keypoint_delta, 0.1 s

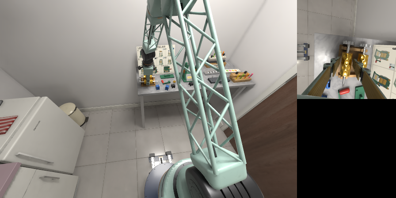R -7 690 834, -1 97 26, -4 -26 97, 56. Base. Camera 741, 0 76 65, 100 0 0

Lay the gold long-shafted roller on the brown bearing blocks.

R500502500500499500500499500 B500500500
